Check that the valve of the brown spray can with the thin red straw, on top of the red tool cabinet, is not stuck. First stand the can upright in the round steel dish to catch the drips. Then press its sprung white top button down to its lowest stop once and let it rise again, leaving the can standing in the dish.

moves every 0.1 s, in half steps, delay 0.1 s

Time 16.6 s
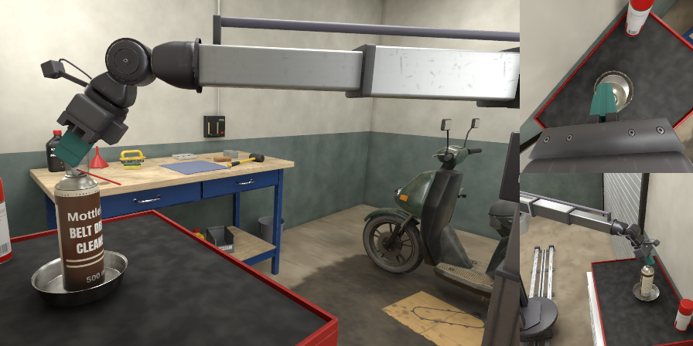C512 R421525382440580496493500600000e475486386

hold
hold
R497498501499500504500
R498494499499500509500
R500486500500500514500
R503482499500500519540
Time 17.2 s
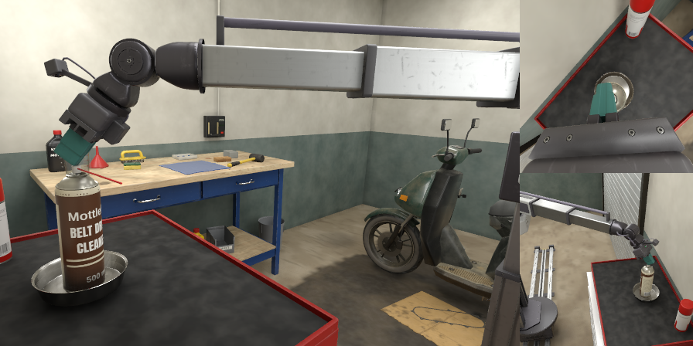C512 R422524382437578495493500600000e477486386

R507476500499500521540
R516474501499500521540
R533476505498500518540
R550480504499500516540
R571482505498500513540
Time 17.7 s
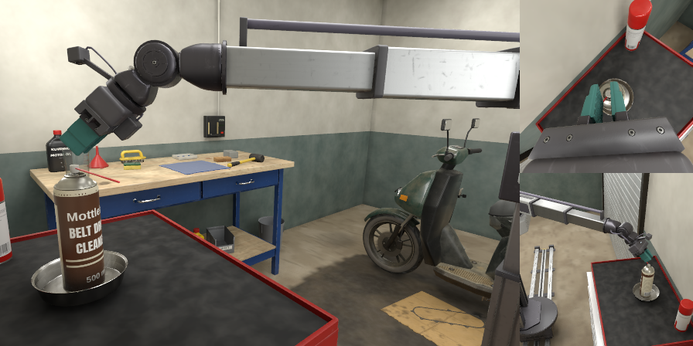C512 R426518383425566495493500600020e486486387

R584484507500500512540
R575490506500500507540
R541496503501500503540
R510500499500500500540
R497502501500500500533
